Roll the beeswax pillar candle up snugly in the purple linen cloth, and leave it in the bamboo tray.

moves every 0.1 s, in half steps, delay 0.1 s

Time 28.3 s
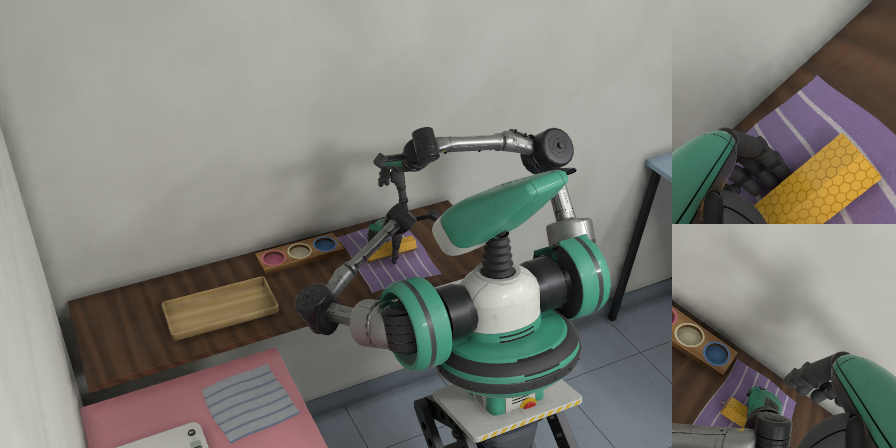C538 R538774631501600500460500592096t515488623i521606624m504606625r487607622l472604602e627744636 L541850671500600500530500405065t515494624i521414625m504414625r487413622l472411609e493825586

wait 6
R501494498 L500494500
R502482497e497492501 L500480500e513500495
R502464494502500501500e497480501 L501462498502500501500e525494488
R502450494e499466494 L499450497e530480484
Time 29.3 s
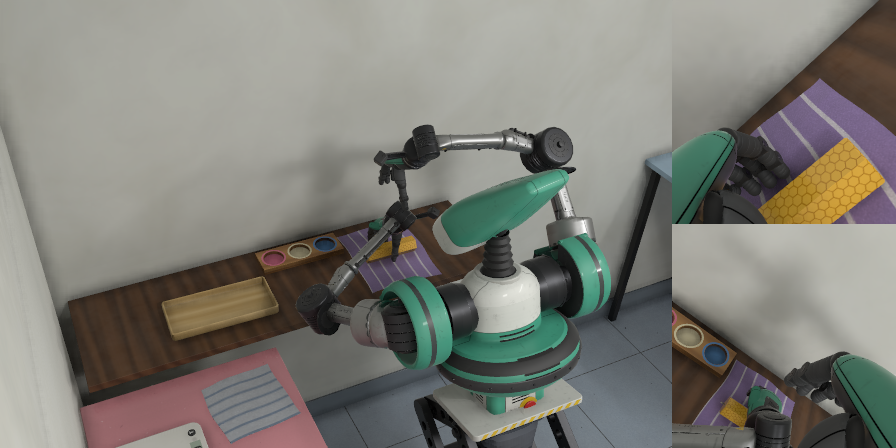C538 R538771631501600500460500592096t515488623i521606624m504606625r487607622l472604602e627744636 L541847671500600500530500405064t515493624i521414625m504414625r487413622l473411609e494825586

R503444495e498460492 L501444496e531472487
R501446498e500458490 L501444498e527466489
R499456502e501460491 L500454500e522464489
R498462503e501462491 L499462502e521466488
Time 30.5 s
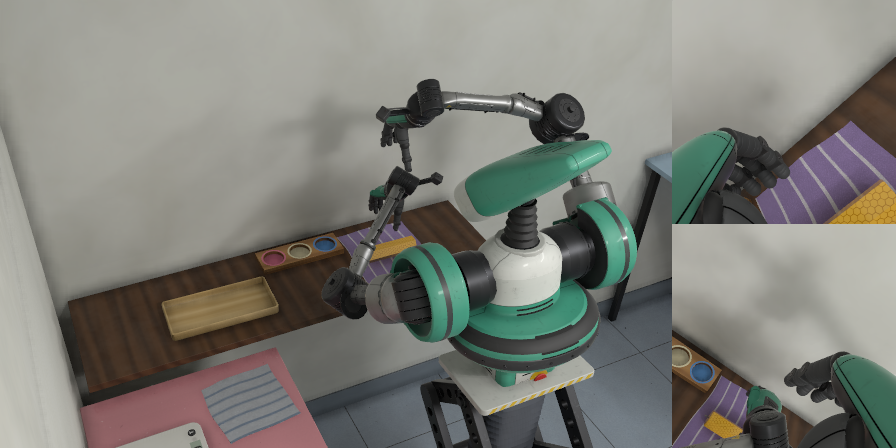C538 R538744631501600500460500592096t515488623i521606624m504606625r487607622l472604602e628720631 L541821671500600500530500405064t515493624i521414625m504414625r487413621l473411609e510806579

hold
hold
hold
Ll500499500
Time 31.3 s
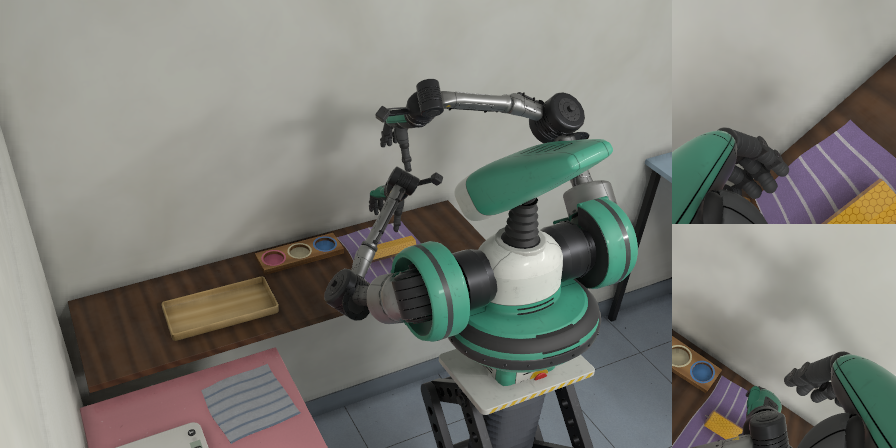C538 R538745631501600500460500592096t515488623i521606624m504606625r487607622l472604602e628719631 L541821671500600500530500405066t515497625i520408626m504425620r487421620l474415610e512806578

Lt500512498i496490498r502531451l505542456
Lr501511464l502519456
Lm500502493
Lm500500494r501500495l500499491
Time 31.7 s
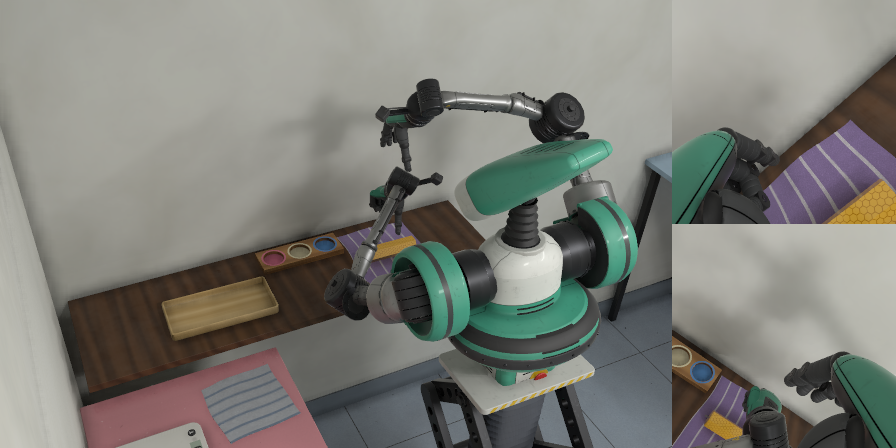C538 R538745631501600500460500592096t515488623i521606624m504606625r487607622l472604602e628719631 L541821671500600500530500405071t515511623i515395624m506456579r489460569l479462567e512806578

Lt500501500l501500498
Ri499500500m500495500r500499500 Ll501500498
Ri497500500m500471496r500482501l500495503
Ri495500500m501446477r501452490l503467506 Ll500500498
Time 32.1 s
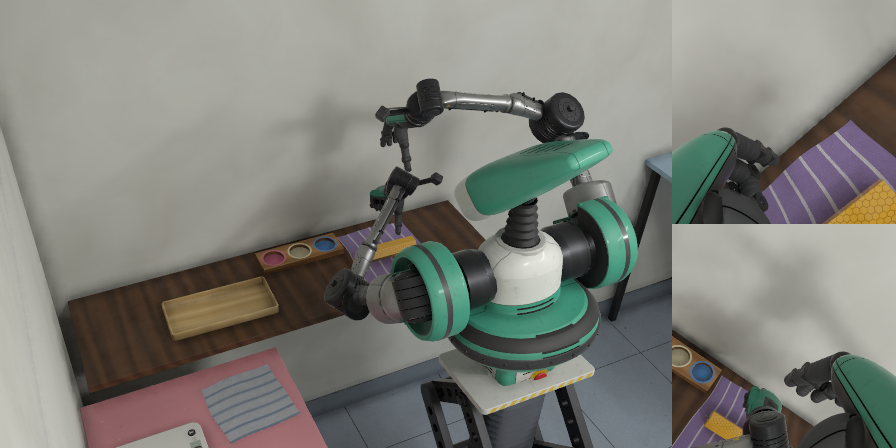C538 R538745631501600500460500592096t515488623i521606624m504603625r487606622l472604602e628719631 L541821671500600500530500405072t515512623i515395624m506456574r490460566l479461562e512806578

Ri495500500m502446460r502437461l507440489 Ll500500498
Rm502467455r502454449l507441460
Rm501489470r502480459l502468454
Rr501497482l501494468
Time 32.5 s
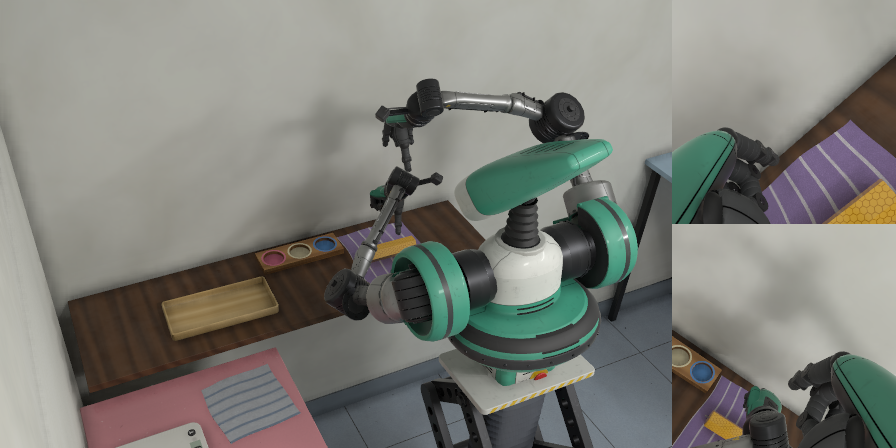C538 R538745631501600500460500592072t515488623i515605624m506544582r489540580l478539581e628719631 L541821671500600500530500405072t515512623i515395624m506456574r490460566l479461560e512806578

Rl501501491
Rr500501495l501501496
hold
Rr500500498l500500498
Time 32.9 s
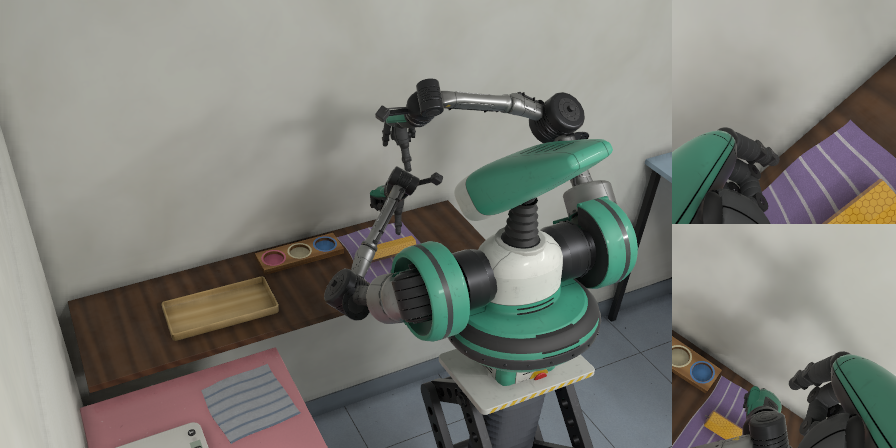C538 R538745631501600500460500592072t515488623i515605624m506544575r490540568l479539561e628719631 L541821671500600500530500405072t515512623i515395624m506456574r490460566l479461560e512806578

Rr500500499l500500499
hold
Rt500501500i500496501 Lt500497501i500501500
R506512502500498500500t500506502i500490502 L498504489502504501500t500493501i500504501
R514532505503496499500t500507502i500492502 L495514472502512504500i500504501
R522556510503492499500t500514503i500482502m500500498r500500498l500500499 L490524454504520508500t500494501i500509502
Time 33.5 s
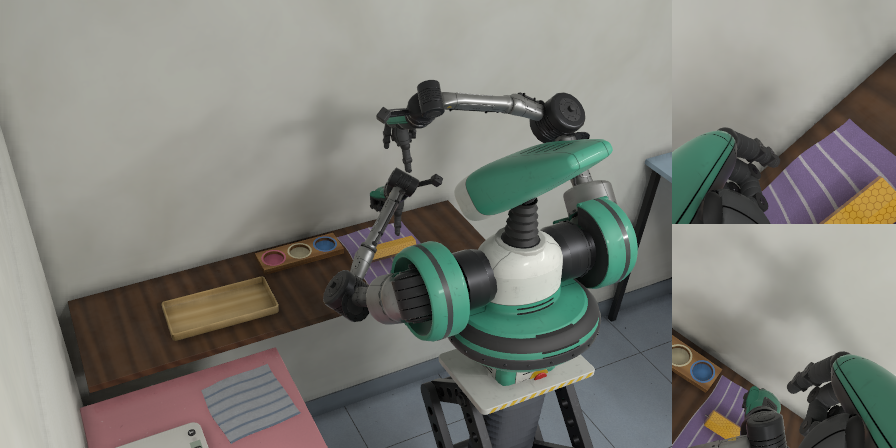C538 R539746632501600500459500591066t515491624i515599625m506544575r490540566l479539560e628720632 L541822670499600501528501404066t515507624i515397624m506456574r490460566l479461560e511807577

R530574513503488499500t500504500i500499500m500500499r500500499l501500500 L488532440506528509500t500499500i500503501
R536586515504486501500t500502499r500501500 L483538430508532510500
R537592516506486499500t500502500i500499500r500500501 L481540426508534510500t500501500
R539594517504484498500t500518502i501480501m500500498r500500498l500500498 L482540420506532509500
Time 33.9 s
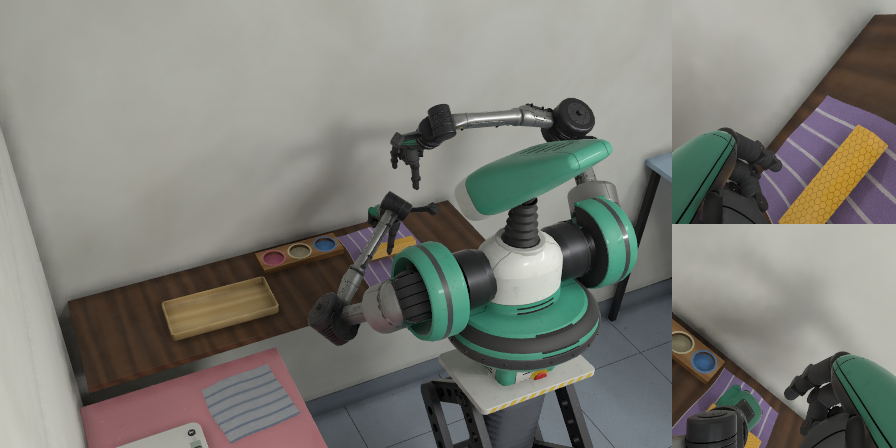C538 R545763635500600504451497587057t515498625i515595626m506544574r490540566l479539559e637727638 L537829657493600507508507401061t515505624i515401626m506456574r490460566l479461560e503812563

R539594517504484498500t500499500i500502500m500500501r500499500l499500500 L482542417506530509500
R539594517506486499500r500500501 L480544413503522507500
R539596517506486499500t500490498l500500501 L478542409501510503500
R539596517503484499500 L481542429507504500500
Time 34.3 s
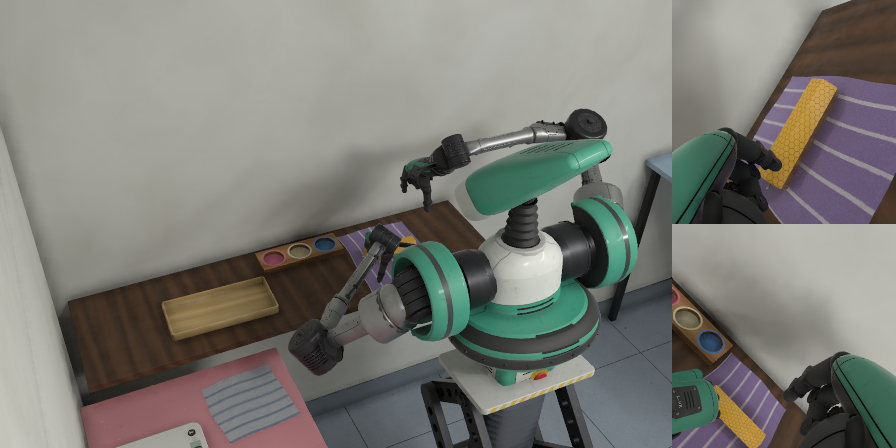C538 R553783639501600507442495581054t515500625i515594626m506544574r490540566l478539559e648737643 L533838639489599512488511401062t515505624i515401626m506456574r490460566l479461560e493812542

R539594517503484499500i500501499 L488546458516502499500
R539594517506486499500 L494542481517502497500
R539596517506486499500 L497534493516502499500
R539596517506486499500e551542496 L499522497510502500500
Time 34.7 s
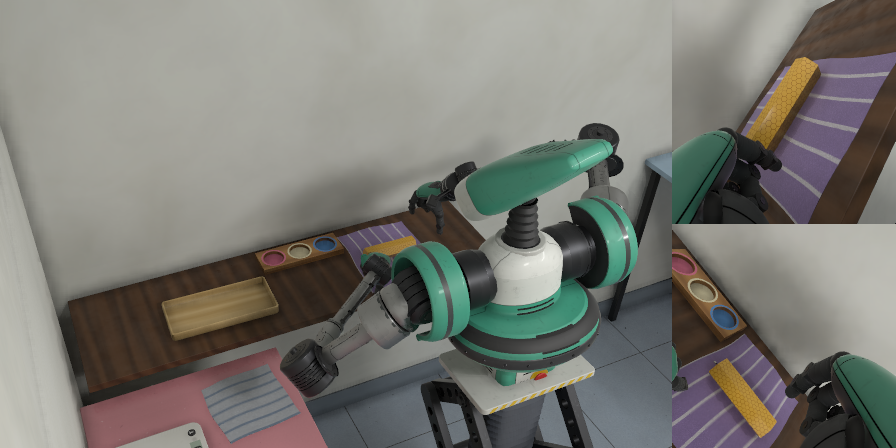C538 R562803643501599510433493574057t515498625i515596625m506544575r490540567l479539559e659747645 L531846631490597522487521403062t515505624i515401626m506456574r490460566l479461560e489809524

R539594517504486501500e549540492
R539594517504486501500 Le496496499
R541596518504484498500
R540594520506484499500
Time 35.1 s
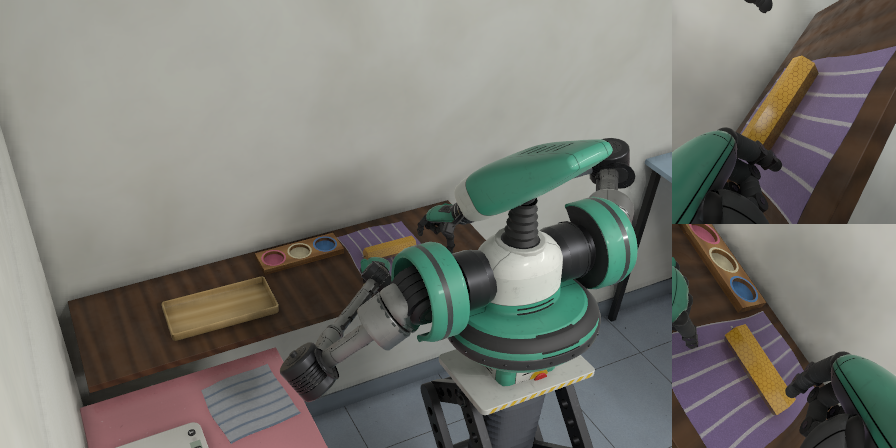C538 R570824646499599513425491565057t515498625i515596625m506544575r490540567l479539559e669757644 L531848631490596525486524404062t515505624i515401626m506456574r490460566l479461560e490809522

R539594517504486501500
R529580510508490506500
R515558506510494510500e534562479
R506532502509496508500e526556479
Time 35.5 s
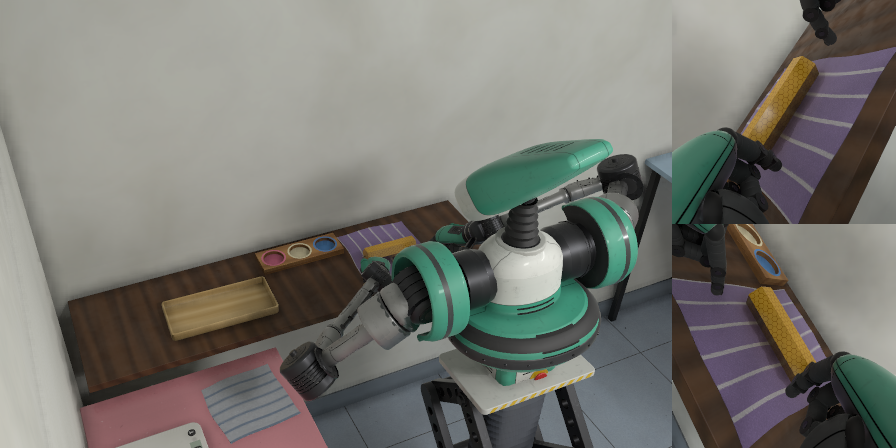C538 R576842650496598518419486557057t515498625i515596625m506544575r490540567l479539559e677766641 L531848631491596525486524404062t515505624i515401626m506456574r490460566l479461560e489809522

Re515528489
hold
R500500500
hold
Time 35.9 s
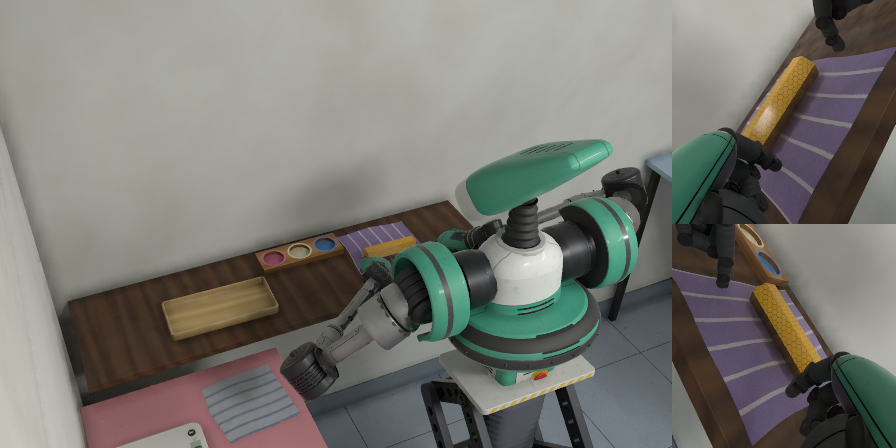C538 R577844650493598520419482556057t515498625i515596625m506544575r490540567l479539559e681773638 L531848631491596525486524404062t515505624i515401626m506456574r490460566l479461560e489809522

hold
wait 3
R506482502 L502500501
R515464506
R533452515 L500498500
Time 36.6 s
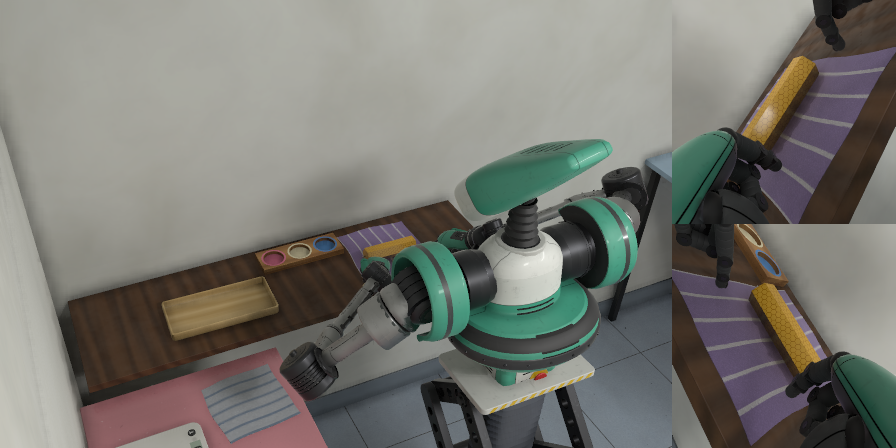C538 R578842650493598520419482556057t515498625i515596625m506544575r490540567l479539559e683771637 L532849631491596525486524404062t515505624i515401626m506456574r490460566l479461560e490809522

R549452524
R567458534
R576470538
R578478539
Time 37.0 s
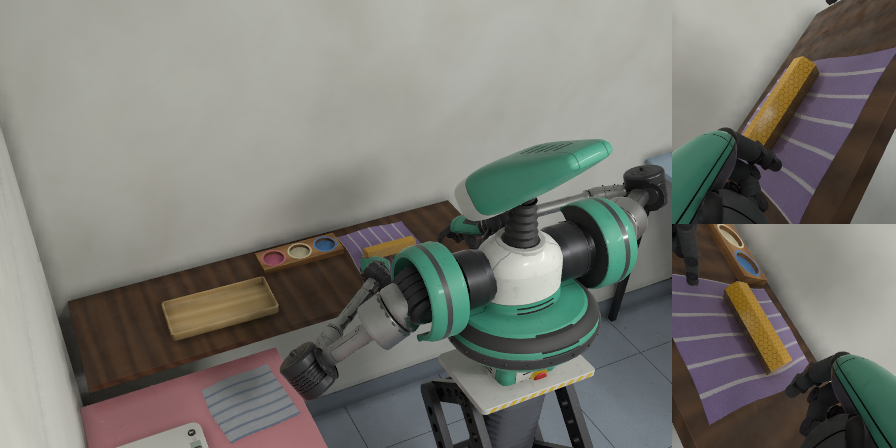C538 R587834655493598521419482556057t515498625i515596625m506544575r490540567l479539559e693767631 L531848631491596525486524404062t515505624i515401626m506456574r490460566l479461560e489809522

R569480533
R552484526
R536490518
R519494511 L500500500
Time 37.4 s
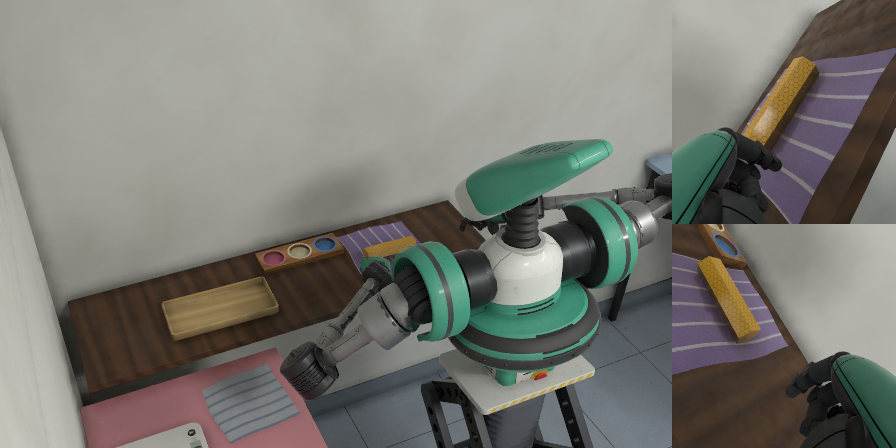C538 R602829663492598521419482556057t515498625i515596625m506544575r490540567l479539559e706764618 L531848631491596525486524404062t515505624i515401626m506456574r490460566l479461560e489809522

hold
hold
hold
hold
R496500495495502504500
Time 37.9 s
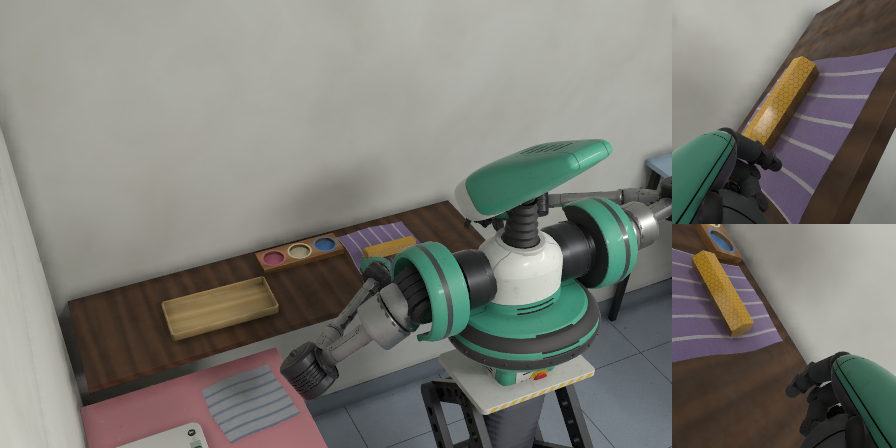C538 R603829664493598520419482556057t515498625i515596625m506544575r490540567l479539559e706764617 L531848631491596525486524404062t515505624i515401626m506456574r490460566l479461560e489809522

R491502489487506508500
R482502480480508515500
R475500473471512521500
R471496465462516527500
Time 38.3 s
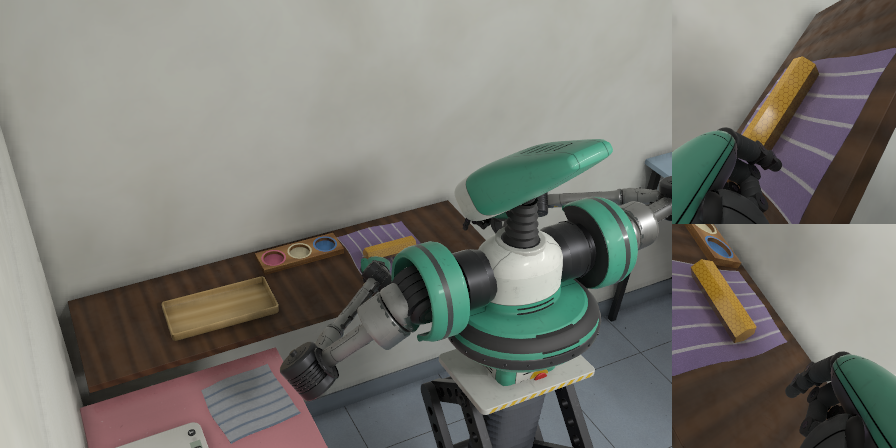C538 R601829661488598512422483561057t515498625i515596625m506544575r490540567l479539559e706764618 L531848631491596525486524404062t515505624i515401626m506456574r490460566l479461560e489809522

R462492459453522533500
R457484456445526537500
R451476454436530543500
R449468458427534547500
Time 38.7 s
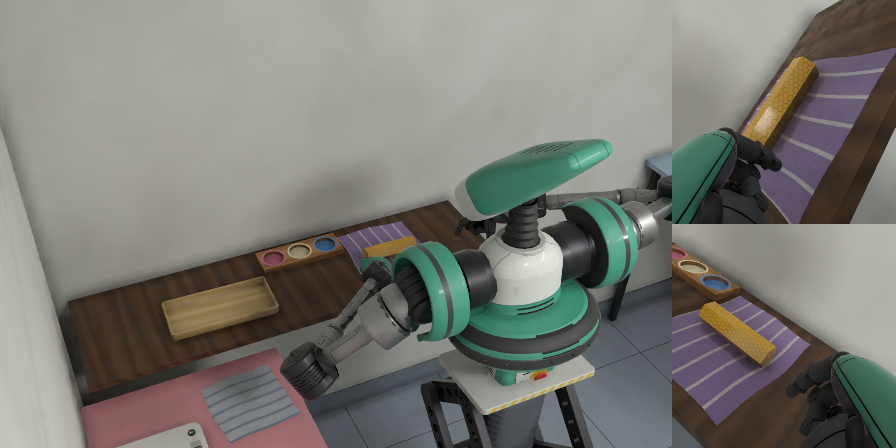C538 R593827652466592483436490576057t515498625i515596625m506544575r490540567l479539559e705765618 L531848631491596525486524404062t515505624i515401626m506456574r490460566l479461560e490809522

R447458461418538548500
R447446471410542550500e498514503
R450438480402546551500e495516504
R456432497394548551500e495516504
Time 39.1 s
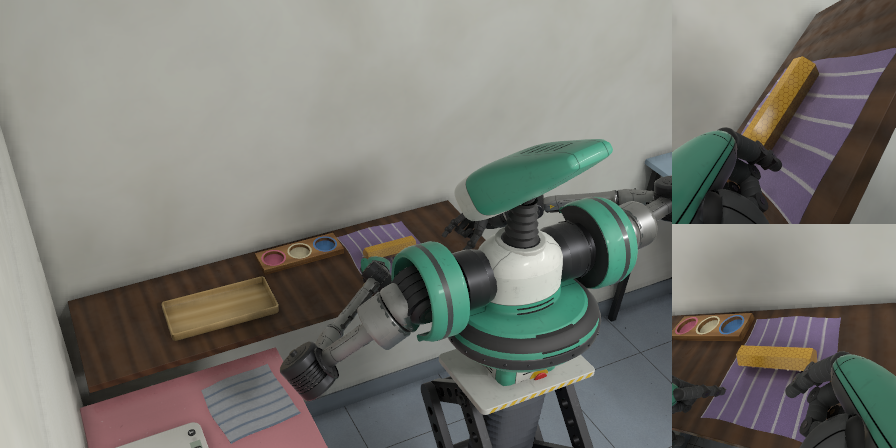C538 R580817642430554453459523588057t515498625i515596625m506544575r490540567l479539559e704767620 L531848631491596525486524404062t515505624i515401626m506456574r490460566l479461560e489809522

R463430516388550554500e494516505
R473434532380552554500e495516504
R483442549376554553500e495518504
R497456561372554552500
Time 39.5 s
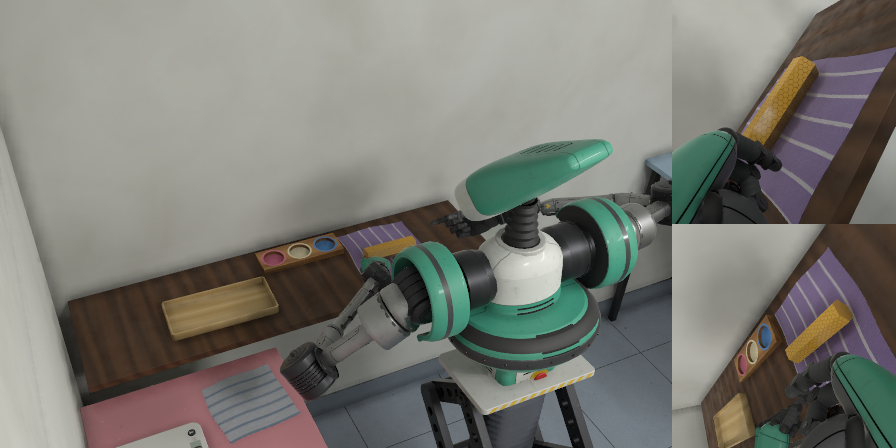C538 R571800646406486468469575559057t515498625i515596625m506544575r490540567l479539559e703770620 L531848631491596525486524404062t515505624i515401626m506456574r490460566l479461560e490809522

R507470571369554556500
R517480575374554556500
R526494571378552557500
R535510565382552555500e501516496
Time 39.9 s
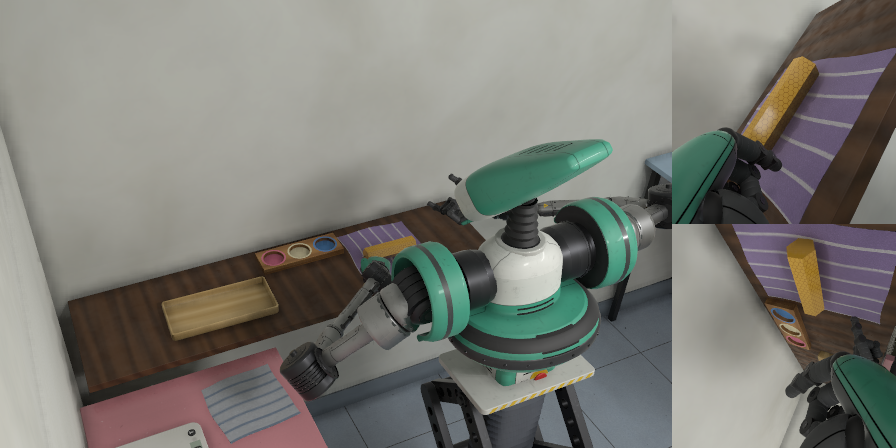C538 R573791663421453539447584493057t515498625i515596625m506544575r490540567l479539559e702773621 L531848631491596525486524404062t515505624i515401626m506456574r490460566l479461560e489809522

R539526556383552553500e502516494
R541542543387552551500
R540554530391552549500
R539562514398552546500
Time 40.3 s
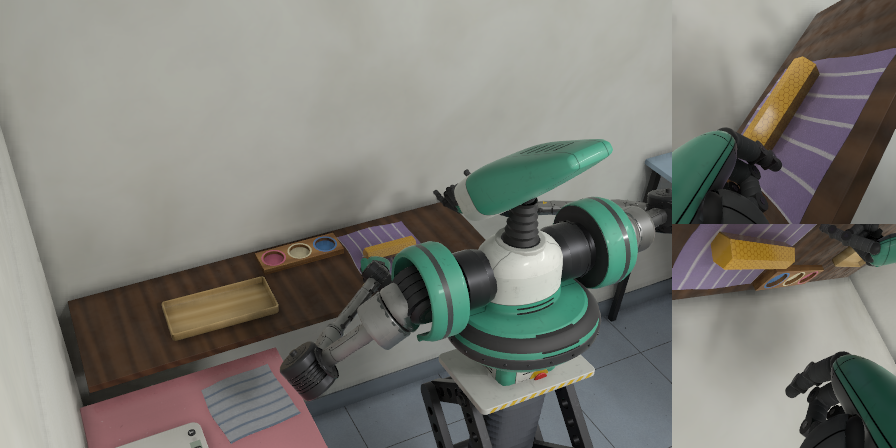C538 R582798678460490591413536465057t515498625i515596625m506544575r490540567l479539559e702776620 L531848631491596525486524404062t515505624i515401626m506456574r490460566l479461560e489809522

R536566501403552542500e501514496
R532566486409550537500e501516496
R529562476414546533500e501510496
R524556468420544528500e499508497
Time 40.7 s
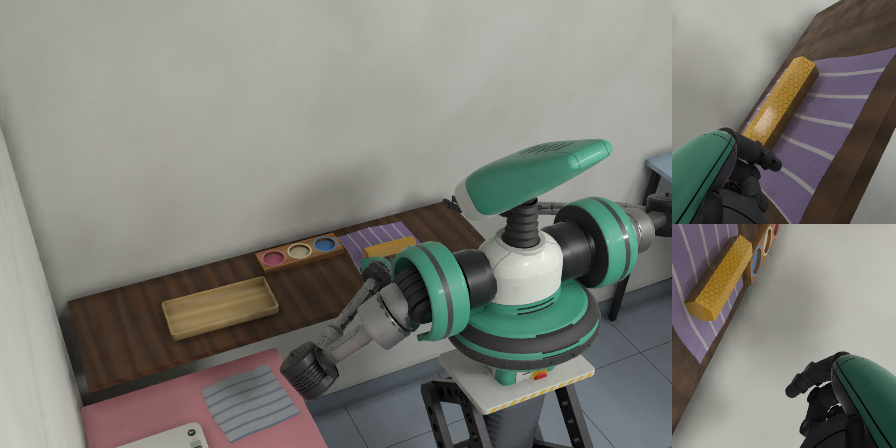C538 R592816678491557582401486498057t515498625i515596625m506544575r490540567l479539559e702779619 L532849631491596525486524404062t515505624i515401626m506456574r490460566l479461560e490809522

R521550463428542523500e499508497
R517544458437538517500e499508497
R514536459447534514500e499508497
R511528464453530511500e499506497
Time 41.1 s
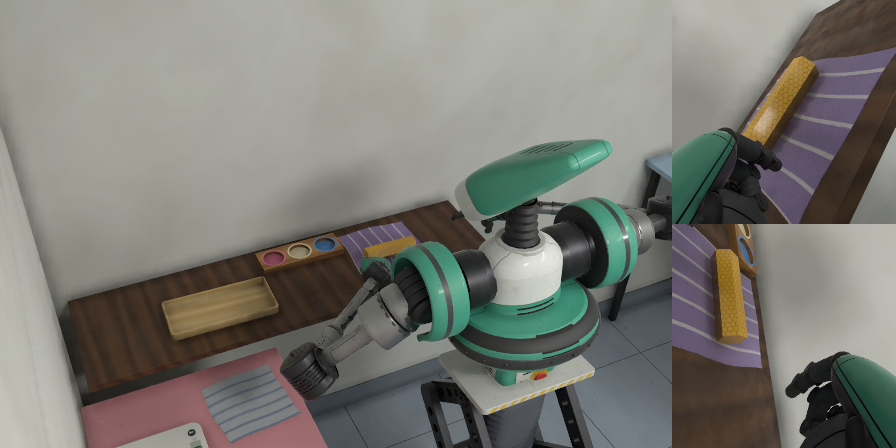C538 R596827669498587549408480532057t515498625i515596625m506544575r490540567l479539559e702780619 L531848631491596525486524404062t515505624i515401626m506456574r490460566l479461560e489809522

R508522467460524509500e499506497
R507514476469518506500
R505512479479514502500
R502504489489508502500
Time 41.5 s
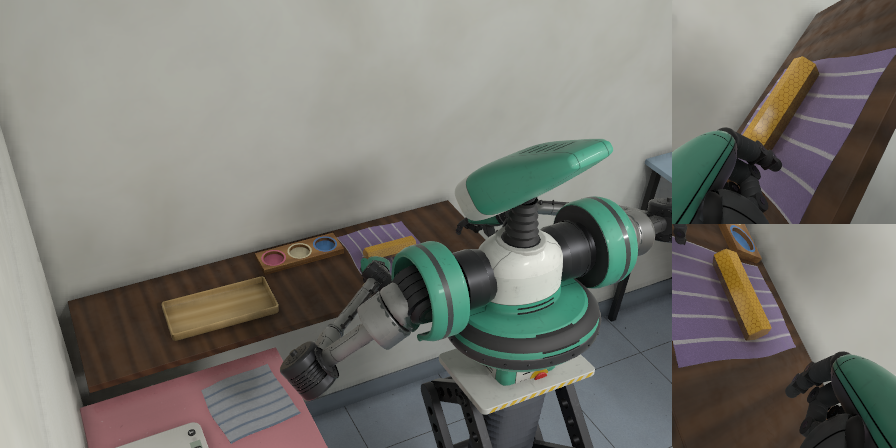C538 R598832661499598521417487554057t515498625i515596625m506544575r490540567l479539559e702781618 L531848631491596525486524404062t515505624i515401626m506456574r490460566l479461560e490809522

R501500496494504501500
hold
R500500500
hold
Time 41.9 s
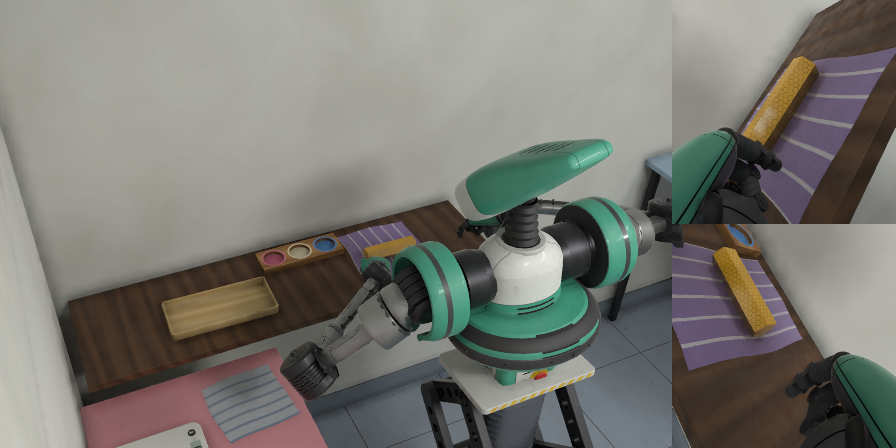C538 R599833660499599516419490558057t515498625i515596625m506544575r490540567l479539559e702781618 L531848631491596525486524404062t515505624i515401626m506456574r490460566l479461560e490809522

R498500499
R486504493
R470510487
R449520479
R433526471
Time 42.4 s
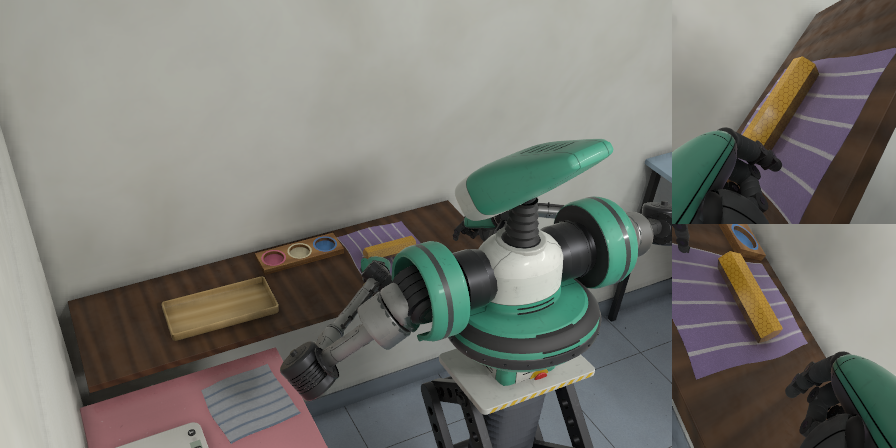C538 R594835658499599516419490558057t515498625i515596625m506544575r490540567l479539559e700784619 L532848631491596525486524404062t515505624i515401626m506456574r490460566l479461560e490809522

R423530467502498501500
R423532467
R447536475504498508500
R475538487510498514500
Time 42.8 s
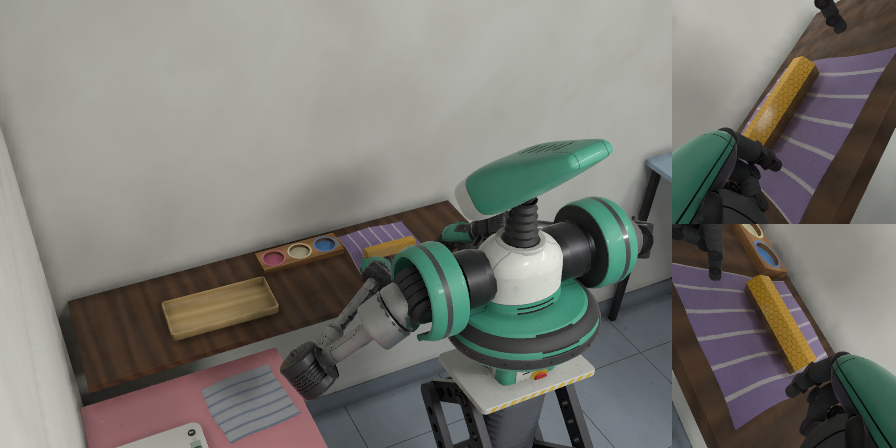C538 R579841651498599516419489557057t515498625i515596625m506544575r490540567l479539559e687799623 L531848631491596525486524404062t515505624i515401626m506456574r490460566l479461560e490809522

R496536495511498515500
R502530497511498512500
R503516499507498507500
R500506500
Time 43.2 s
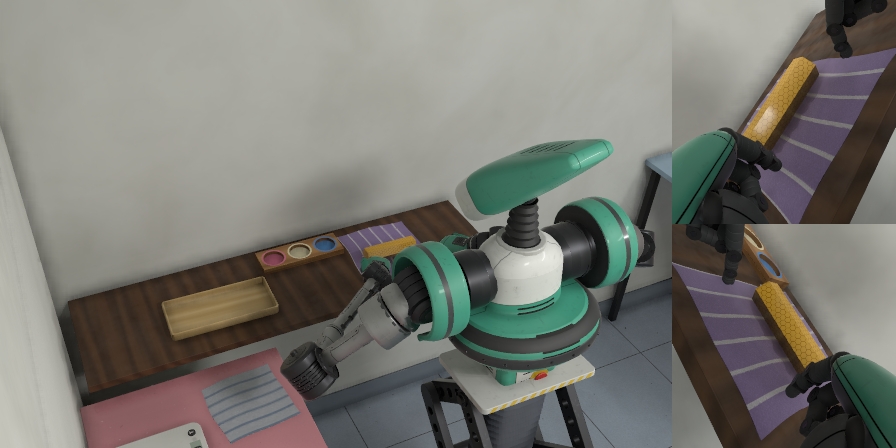C538 R577848650488597523420477555057t515498625i515596625m506544575r490540567l479539559e688803618 L532848631491596525486524404062t515505624i515401626m506456574r490460566l479461560e490809522

hold
hold
hold
R501512503 L500508500501498498500
R500530507 L498520499
